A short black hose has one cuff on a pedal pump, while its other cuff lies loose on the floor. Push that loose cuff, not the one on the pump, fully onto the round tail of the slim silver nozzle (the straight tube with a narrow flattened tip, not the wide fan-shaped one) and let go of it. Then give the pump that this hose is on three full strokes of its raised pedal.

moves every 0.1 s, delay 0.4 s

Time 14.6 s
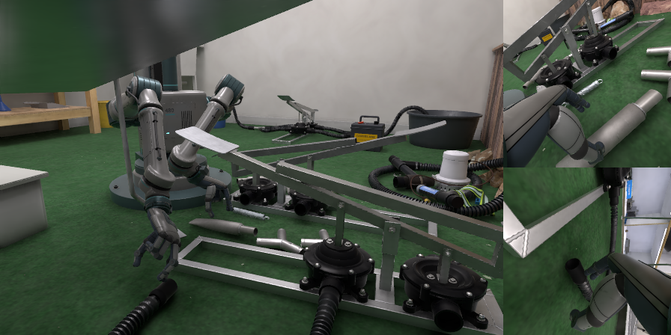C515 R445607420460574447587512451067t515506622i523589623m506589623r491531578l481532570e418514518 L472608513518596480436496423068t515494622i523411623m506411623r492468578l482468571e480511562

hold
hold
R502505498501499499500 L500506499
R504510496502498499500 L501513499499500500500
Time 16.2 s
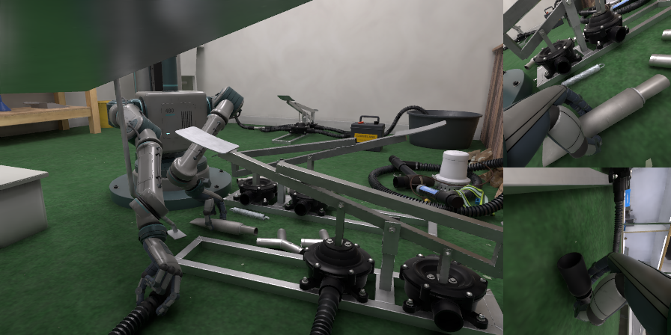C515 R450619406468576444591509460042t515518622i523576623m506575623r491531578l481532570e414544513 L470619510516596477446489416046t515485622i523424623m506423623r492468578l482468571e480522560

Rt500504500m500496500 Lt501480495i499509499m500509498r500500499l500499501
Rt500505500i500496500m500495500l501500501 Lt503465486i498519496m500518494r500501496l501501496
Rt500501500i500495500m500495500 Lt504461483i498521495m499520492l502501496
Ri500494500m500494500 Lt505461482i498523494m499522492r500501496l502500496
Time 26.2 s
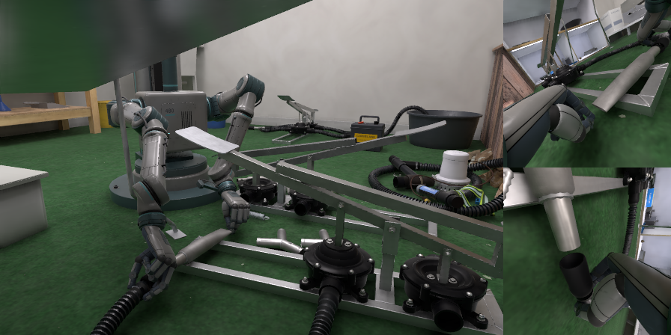C515 R445613411456573448589528465032t513519622i517566623m503567624r492529564l483531557e420536517 L483618494496592461440529574000t517449618i523443622m505458618r491470575l483469566e499511571

Lr500500497l500499501
Li500501500r500499499l500499503
R499499502 Lr500499500
R499499504 Ll500500503
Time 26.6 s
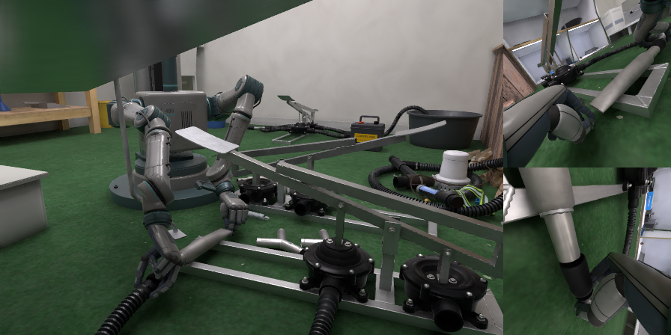C515 R447613412457573447590528466032t513519622i517566623m503567624r492529564l483531557e421535518 L482618493496592461439529574000t517452619i524440622m505455620r492471570l483470560e498511570

R500498505
R499498505
R499498505 Li500501500r500500499
R500498505
R500499505
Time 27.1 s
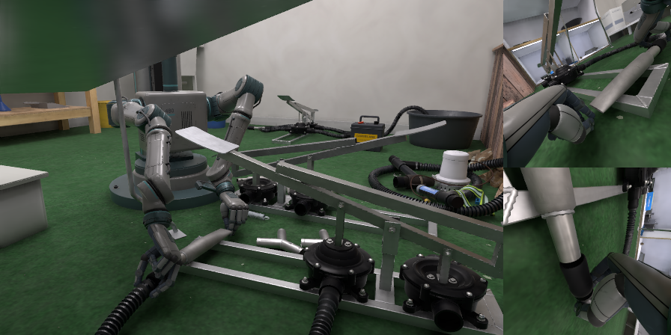C515 R447613413457573447590528466032t513519622i517566623m503567624r492529564l483531557e422534518 L482618493496592461439529574000t517452619i524441622m505455620r492470570l483469562e498511570

R500498505
Re504498504 Li499501500
hold
Lm500496502
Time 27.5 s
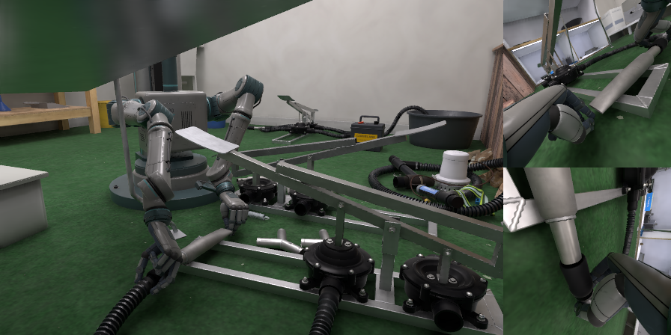C515 R447613415457573447590528466032t513519622i517566623m503567624r492529564l483531557e423531520 L482618493496592461439529574000t517452619i524441622m505455620r492470570l483469562e498511570

hold
L499500499
R500500501500502500500 L497500496
R500499503499503500500 L496500494
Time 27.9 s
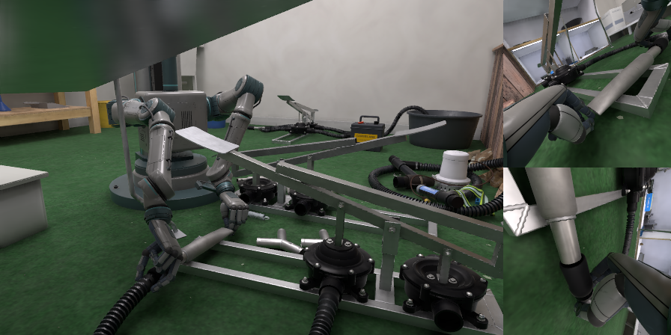C515 R447612416457573447590528466032t513519622i517566623m503567624r492529564l483531557e424530521 L482618493496592461439529574000t517453619i523441622m505455620r492470570l483469562e498511570

R500499504499503500500 L495499492
R501499504500504499500 L494497491
R502501503501506499500 L492492492500499500500
R505502503500507500500 L490486493
R506502503500506500500 L488480495499499499500
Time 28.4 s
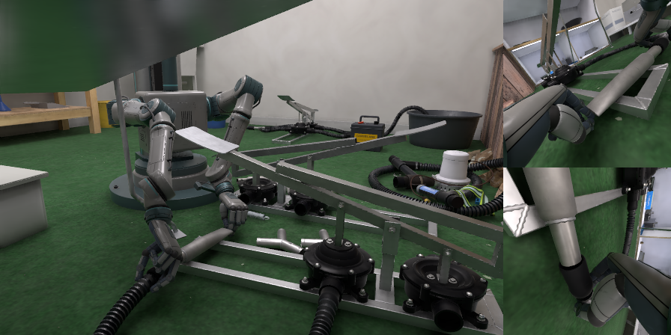C515 R446612416456573448589528464033t513519622i517566623m503567625r492529564l483531557e425530521 L481618492497592461439529574000t517453619i523443622m505454620r492470570l483469562e497512569

R507502503500506499500 L486477495499498499500t499502500
R506501503500506499500t507546480 L485475495500498500500i502497501
R507501504500506500500i503473491 L485476495500498500500t498502500
R508501505500505500500 L486479494500498500500i502496501m500495502
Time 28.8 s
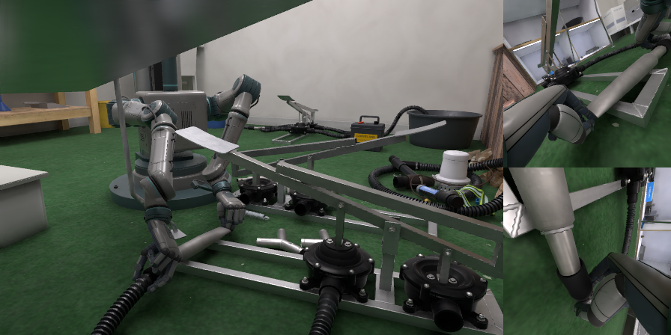C515 R445613416452573451586528457033t513519622i517566623m503568625r492529564l483531557e426532522 L480616490497592461438529573000t517454619i522444621m505455620r492470570l483469562e495510569

R508501505500505500500i501472491m502470486 L487484493500498500500
Rt509547479 L491490493t498502500i502494501
Rt509548479m501468485
Rt509551477i488478491m500464484 Lm499495502
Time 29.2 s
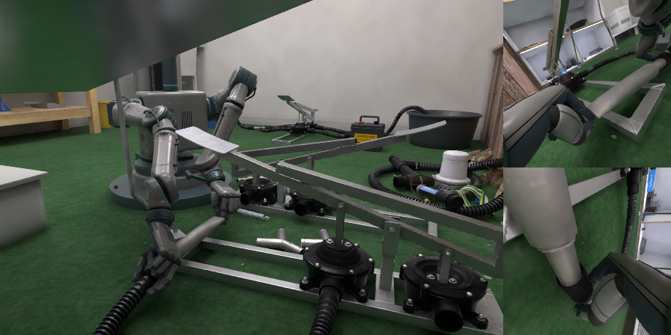C515 R445613416449573455583528451034t512518622i518566623m503569625r492529564l483531557e426536522 L475606490499592460435530570000t517455619i522446621m505455620r492470570l483469562e492503570

Rt509552477
Ri489475490 Lm500498501
Ri494470489m498463483
Lm500501500
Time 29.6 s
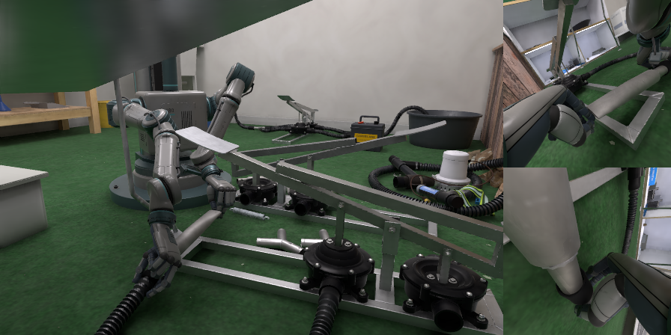C515 R445614415447573457581528449032t512518622i532559622m505570626r492529564l483531557e426538522 L473602489500592460433530568000t516457619i522447621m505453621r492470570l483469562e490500571

R507499506 Lt500499500m500501500
Li502493502e502504499
Le514512500
L496501496501501500500e524519502
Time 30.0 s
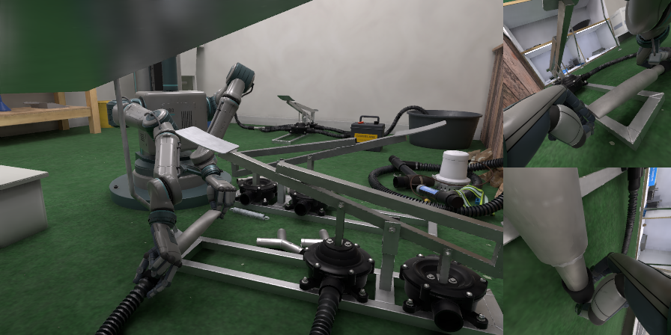C515 R445614415447572456581528449032t511519623i526564623m506570627r492529564l483531557e426538522 L473602489500592460433530568000t515458619i522448620m505449622r492470570l483469562e490500571

Le528524504
L496501496t500498500m501501500e527527505
R506499506500502499500 L496499495e520524504
R507499506500504499500 L495496494499502498500e508512501
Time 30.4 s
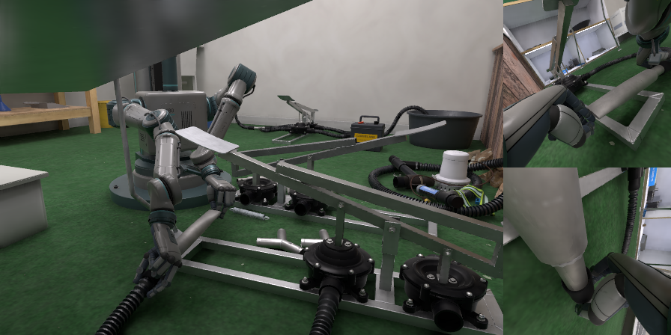C515 R445614415447572456581528449032t511519623i526563623m506570627r492529564l483531557e426538522 L473602489500592460433530568000t515458620i522448620m505450622r492470570l483469562e493502571

R508498506501505499500 L493492493499503498500
R508498507501505500500 L491490493499503498500
R508499507501504500500 L491489492i502492502
R509499507501503499500 L491489492
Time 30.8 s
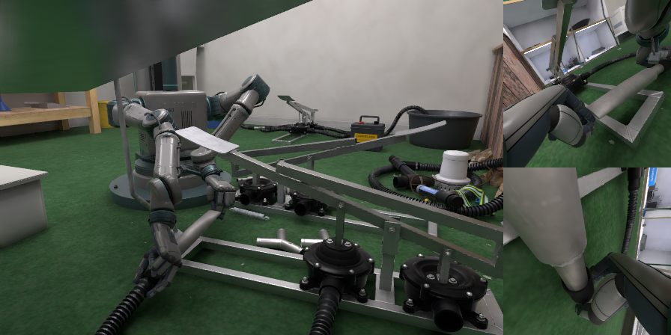C515 R445614415447572456581528448032t511519623i526563623m506570627r492529564l483531557e426538523 L473602489500592460432529568000t515458620i522448620m505450623r492470570l483469562e504512574

R509498508501503499500 L491489492500502499500m500501499
R509498508501504499500 L491490492500502498500
R510498508501504500500 L491490492
R510497508501504500500m498463482 L490490492499502498500
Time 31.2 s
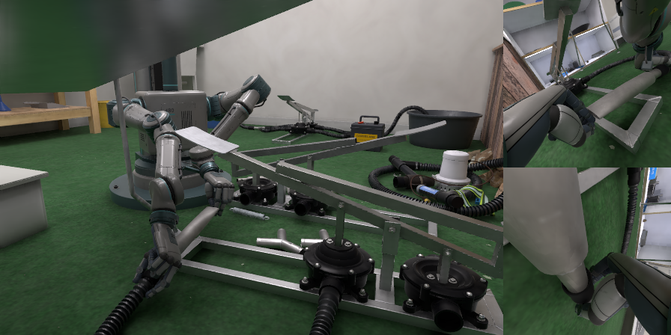C515 R445614415445572458579528445033t511519623i526563623m506570627r492529564l483531557e426540522 L472598488501591458434532568000t515459620i522450620m506450623r492470570l483469562e504511574

L490491492t500497499
R510497509500504499500 L491491491500502498500i503489504
L492493491500502498500t500498499
R511497508501503500500
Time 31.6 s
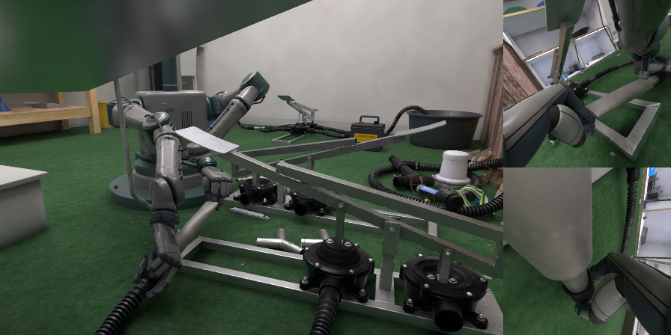C515 R445614415444573460577528443033t511519623i526563623m506570627r492529564l483531557e425541522 L470593487502591458435534568000t514460621i521451619m506451622r492470570l483469562e503508575

hold
Li503487504
hold
R510497509 Li503486504
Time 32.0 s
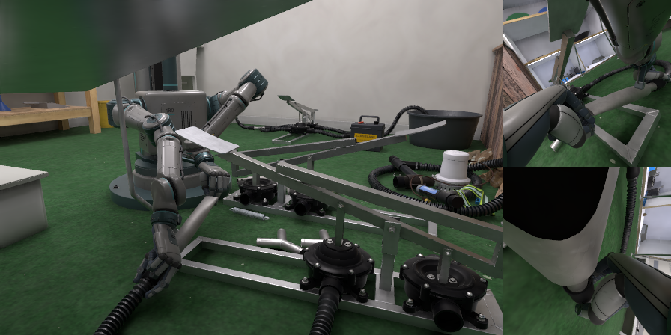C515 R445614415444573461576527441032t511519623i526564623m507570627r492529564l483531557e426541522 L469589486504590456436536568000t514461621i521452619m506451622r492470570l483469562e502505575

Re506493504
Re504489503
R510497508e502488501
Re501488500
R511497509
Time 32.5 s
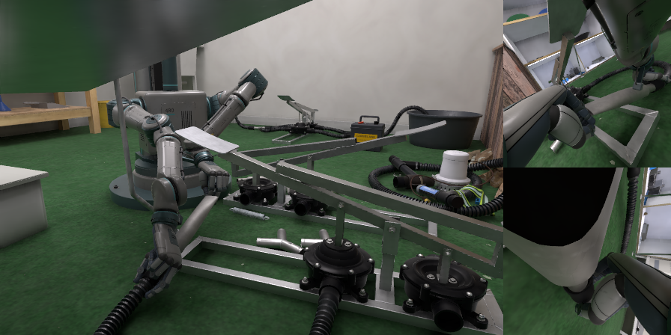C515 R445614415443573462575528440032t511519623i526564623m507570627r492529564l483531557e425542522 L469589486504590456437536568000t513461621i521453618m506451622r492470570l483469562e502505575

R511497509e501488500 Lt501497499
Re499486500
R511496508501501499500
Re501491501 Lm500501500
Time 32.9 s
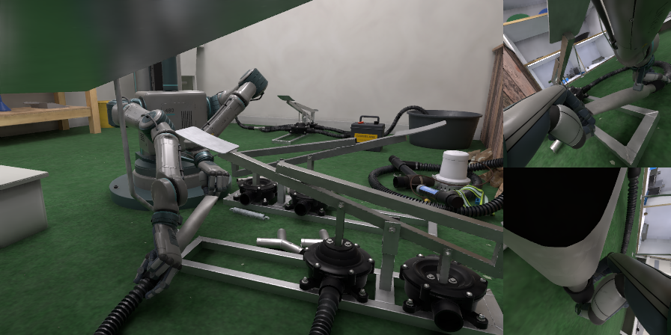C515 R445614415443572462575528440032t511519623i526564623m507570627r492529564l483531557e424538520 L469589486504590456437536568000t513461621i521453618m506451622r492470570l483469562e502505575

hold
hold
Li504485504
hold
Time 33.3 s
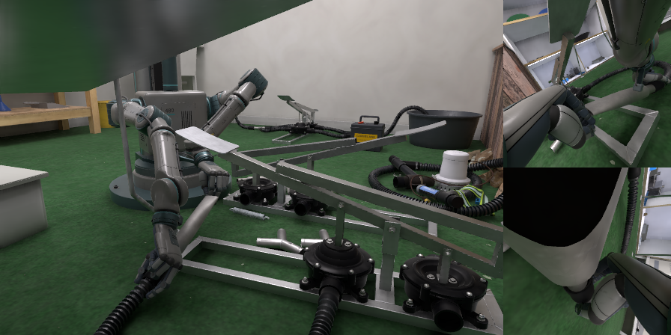C515 R445614415443572461575527440032t511520623i526564623m507570627r492529564l483531557e422535518 L469589486504590456437536568000t513462621i521454618m506451622r492470570l483469562e502505575

hold
hold
hold
hold
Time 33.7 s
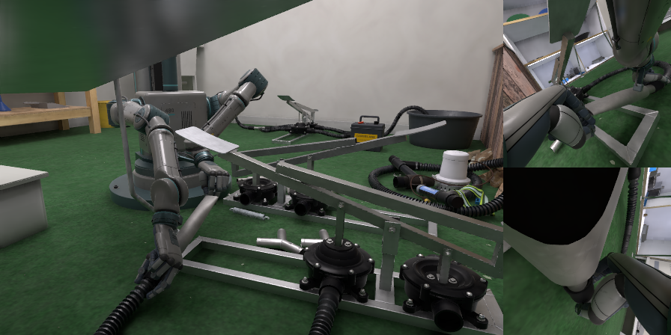C515 R445614415443572461576527441032t511520623i526564623m507570627r492529564l483531557e421534517 L469589486504590456437536568000t513462621i521454618m506451622r492470570l483469562e502505575

Lt500497498
hold
Li504484505
Lt501497499
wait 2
Li504483506
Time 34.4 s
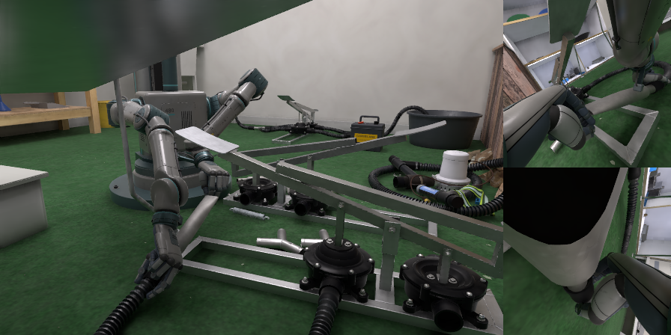C515 R445614415443572461576527441032t511520623i526564623m507570627r492529564l483531557e421534517 L469589486504590456437537568000t513462620i521455617m506451622r492470570l483469562e502505575

hold
hold
hold
hold
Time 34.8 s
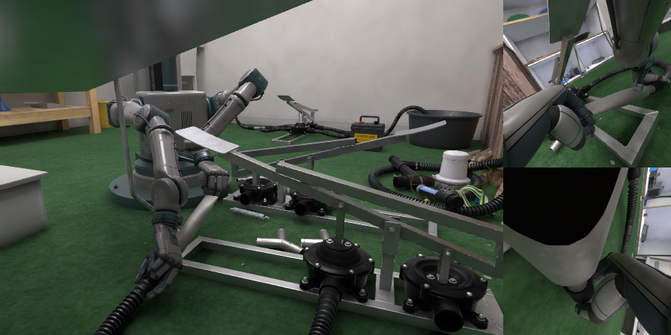C515 R445614415443572461576527441032t511520623i526564623m507570627r492529564l483531557e421534517 L469589486504590456437536568000t513462620i521455616m506451622r492470570l483469562e502505575

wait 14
R510497509 L494505495502497500500
R510497509501500500500 L494508496503492501500
R510496509 L494512496504491501500t501497499
R511496509501500499500 L494513497504491501500
L494513497504491501500
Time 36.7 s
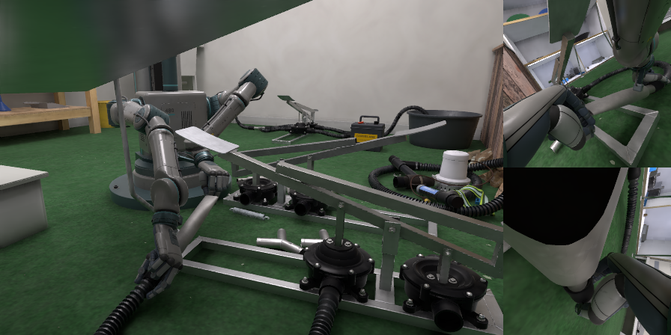C515 R445614415443572461576527441032t511520623i526564623m507570627r492529564l483531557e421534517 L469589486504590456437536568000t513462620i521455617m506451622r492470570l483469562e502505575

R511496510501500499500 L494511495504492501500
L494507494503496500500
hold
L495502493
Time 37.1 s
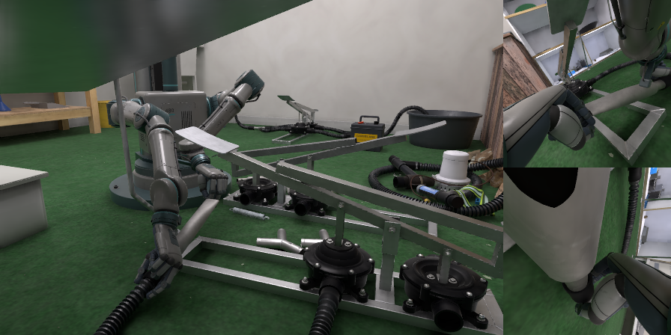C515 R445614416444572460577528442032t511520623i526564623m507570627r492529564l483531557e421533517 L468592488507591460427532560000t513462620i521454617m506451622r492470570l483469562e498507572

hold
hold
hold
hold
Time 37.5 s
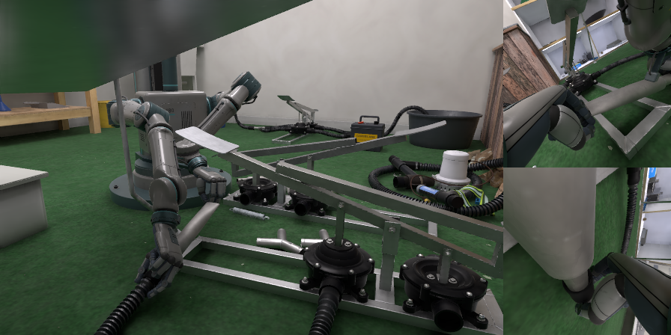C515 R445614416445572459578527443032t511520623i526564623m507570627r492529564l483531557e421532518 L468595488510592463422530554000t513462620i521454617m506451622r492470570l483469562e495508569

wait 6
R512497511 L493503489
R515496514 L491504484
R518494518 L488505481
R521493521 L486505479
R500500500500500500500 L500500500500500500500t501496499
Rt512550475i492468488m498460481
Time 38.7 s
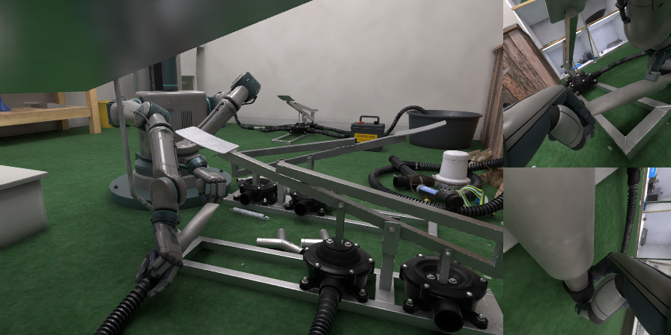C515 R445614416444572459578527443032t511520623i526564623m506571627r492529564l483531557e421532518 L468595488510593463421530554000t513462620i521455617m506451622r492470570l483469562e495509569

Li503487504
Li500498500
Li499501500
Lt501489496i499507499m499505497r499500500l501500502
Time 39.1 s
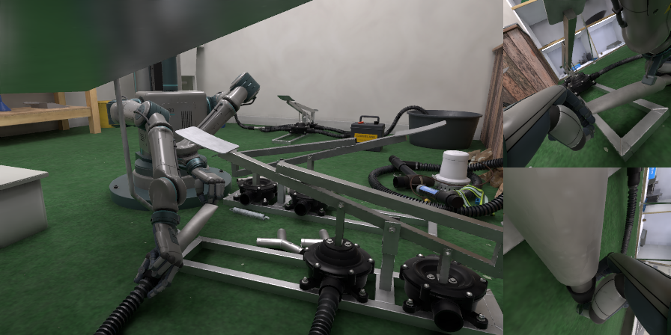C515 R444614416445572458578527444031t508520623i526562623m506570627r492529564l483531557e421531518 L468595487509592462421530554000t513462620i524444621m506451622r492470570l483469562e494509568

Lt503475487i497514496m499513493r500500499l501500501
Lt499505502i500499501m501498501r499498508l499498508
Lt498509503i501501500m501498501
Lt498509503
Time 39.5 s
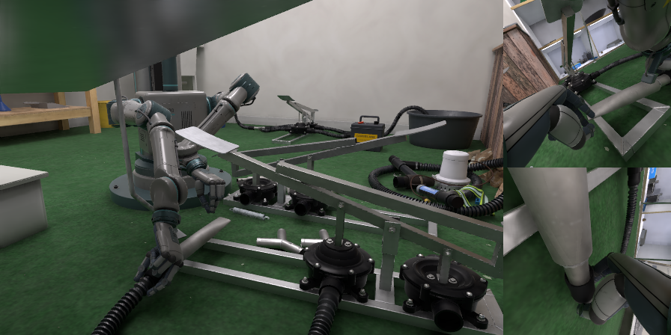C515 R445613416444571458578527443031t507519623i527562623m507568627r492529564l483531557e422531518 L467596486510593463421530554001t513461620i524439622m506451622r492470570l483469562e494510568

L501500501t499504501r500500501
L504499505t500500501i500502500
L507499511t501501501
L512501516t503488494i498508497m499507496r500501497l501501499
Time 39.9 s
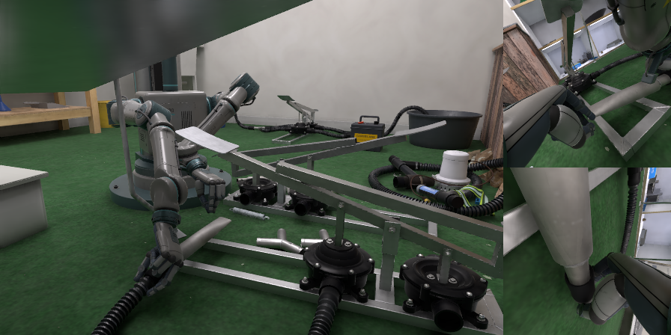C515 R445613416444571458578527443031t507519623i527562623m507568627r492529564l483531557e422531518 L467596486510593463421530554000t513462621i524444621m506449623r491468578l482468569e494510568

L516504519t505473485i495515493m498515491r500501496l501501497
L520509514t506466478i494518491m498519488r500501496l502501496
L520513504t504475485i495511494m498514491r500501496l502500496
L518517493t503484492i496505498m498508495r500501496l502500496
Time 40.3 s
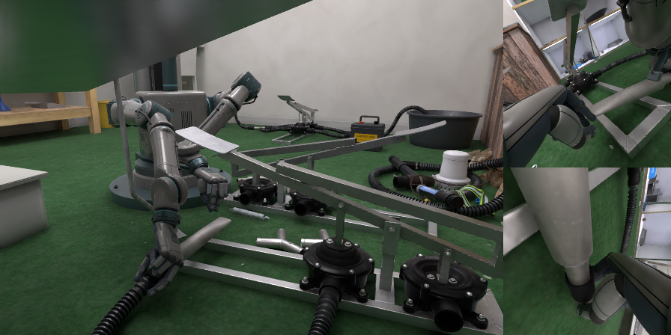C515 R445613416444571458578527443031t507519623i527562623m507568627r492529564l483531557e422531518 L470596490510593463421530554000t513464622i524447621m506449623r491469578l481467570e495508569

L514517485t502492497i498502499m499503498r500501496l501500496
L508514483t500501500i500499500m498499500r500501496l501501496
L503509484t500505501i501498500m498497501r500501496l501501496
L499504487m499498501r500501496l500500497
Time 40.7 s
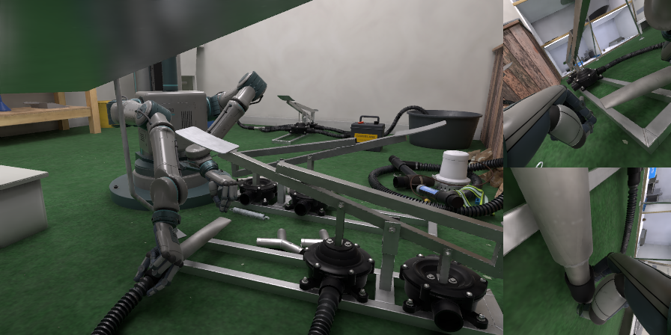C515 R445613416444571458578527443031t507519623i527562623m507568627r492529564l483531557e422531518 L478600494510593463421530554000t515456618i524452619m506453621r491470574l483469565e501508573

R500499501 L495501489r500500497l500499500
R501499502 L492500489t500498500i499502500m500501500l500500503
R502499503 L491499490t502482492i497509497m499509495r500499500l500500504
R503499504501502499500 L490495492t505469482i496514493m499516489r500499498l500500502
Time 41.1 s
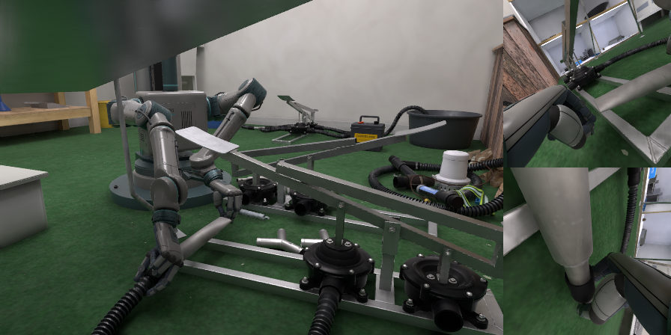C515 R445613416444571458578527443031t507519623i527562623m507568627r492529564l483531557e422531518 L481605487510593464421529554000t515459619i524449620m505451622r492471570l484469560e500514570

R506499504 L488490495t505472484i497511494m500513491r500500496l501500497
R508499505502502499500 L487487496t504483491i499506497m501506497
R508499506502502499500 L486487496t502492496i502504498m499502499r500500496l501500496e496496499
R509498506502502499500 L485487496t500501500i503500500m498497502r500500496l500500496
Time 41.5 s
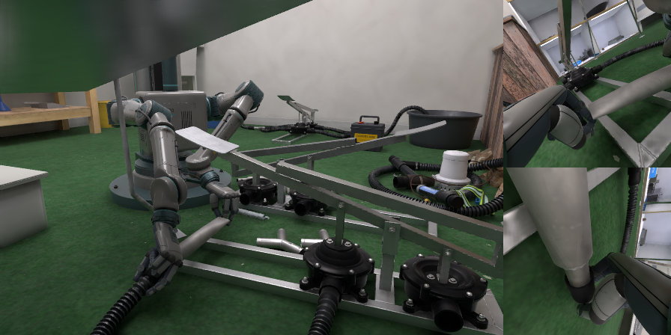C515 R445613416444571458577527443031t507519623i527562623m507568627r492529564l483531557e422531519 L478605483510593464421529553000t514458619i523453619m503454620r492471569l483469561e498516568

R511498507501502499500 L484487496t499504501i502495501m498495502l500500498
R511498508501503499500t513553475 L484487495t500504501i502494502r500500499l501500503
R512498508 L484488495r500500502l501500506
R512498508501503499500 L484488495m501500500r500500504l501500506
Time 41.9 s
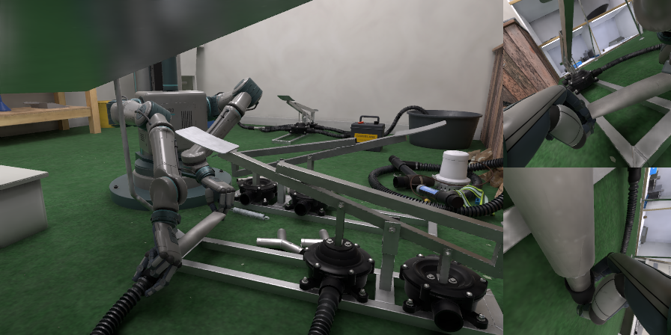C515 R444613416443572459576528442031t507519623i527561623m507569627r492529564l483531557e422532518 L475600483510592463420529553000t515458618i523453618m506454621r492471565l483469557e496514568

R512498509 L485489495r499500503l500499505
L489494495m500501500r499500502l500499504
Lm500501500
L494500494
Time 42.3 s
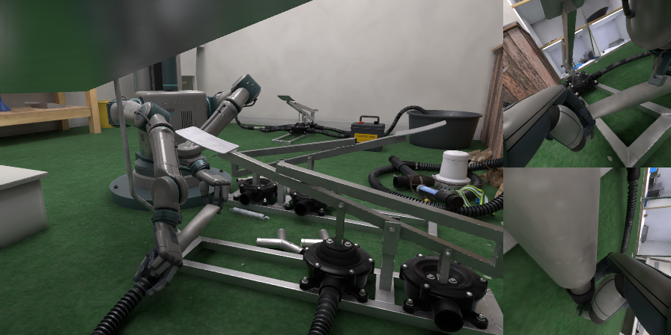C515 R445613416443572461576528441031t507519623i527561623m507569627r492529564l483531557e421532518 L471595483510592463420530553000t513463620i522456616m505449623r492471566l483469558e495511568

Ll501500502
L495501494
hold
Lm500501499r500500499
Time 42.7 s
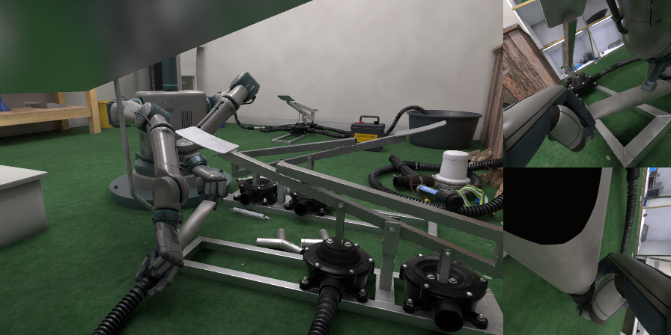C515 R445613416443572461576527440031t507519623i527561623m507569627r492529564l483531557e421533518 L469592484510592463421530553000t513464620i521457616m505450622r492471570l483469562e494509569

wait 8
Li504489504m501500500
hold
hold
hold
hold
hold
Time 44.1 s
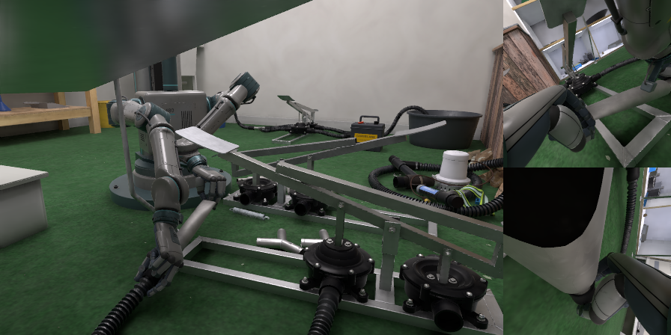C515 R445613416443572461576527441031t507519623i527561623m507569627r492529564l483531557e421533518 L469592484510592463421530553000t513464620i521458615m506451621r492471571l483469563e494509569

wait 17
Lt501499499
hold
Li505488506
hold
Lt502498500
hold
hold
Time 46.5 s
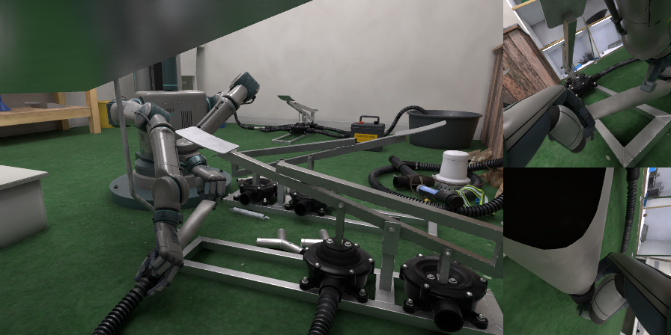C515 R446613416443573461576527441031t507519623i527561623m507569627r492529564l483531557e421533518 L469592484509592463421530553000t512465620i521458614m506451621r492471571l483469563e494509569

R511497510 L495502492
R513496512 L494503490
R516494514 L492504488
R518493517m497462481 L491505486t502497499
R520493520m497461481 L491506485i507482508
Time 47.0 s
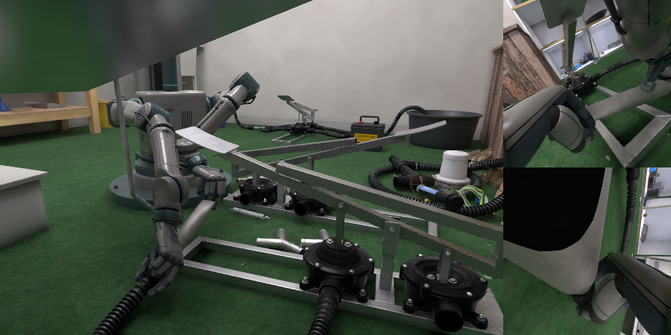C515 R446613416443573461576527440031t507519623i527561623m507569627r492529564l483531557e421533518 L468592484509592463421530553000t512466620i521459615m506451621r492471571l483469563e494509569

R500500500500500500500t514553474 L500500500500500500500
Ri490470488 Li510476512
hold
Rm497460481 Lt501497500i503492503
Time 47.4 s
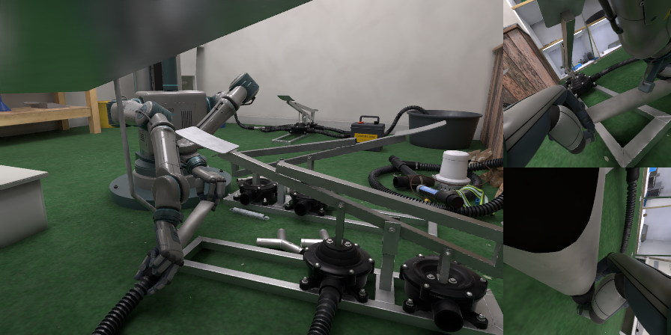C515 R445613417443572461575528440031t507520624i528562623m507570628r492529564l483531557e422531519 L468593482509592463420529553000t510469621i518466610m506451621r492471571l483469563e493510568

Rt514554474 Li502493503
Ri489471488 Lt502488497i501497502m499504498r500500499
Lt504475488i499504499m498512494
Lt505474486i499505498m498513493r500501496l501500497
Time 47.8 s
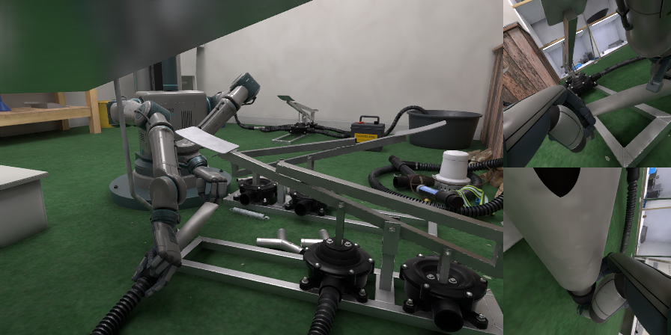C515 R444613416443572460576527441031t507520624i528561623m507570628r492529564l483531557e421531518 L469593483509592462420529552000t513464619i523454617m506451621r492471571l483469563e494509568

Lt503484492i501500500m499508496l501500496
Lt502493497i502495502m499502498r500501496
Lt501502501i503490504m499498501r500500496l501500496
L497501497t501502501l500500498
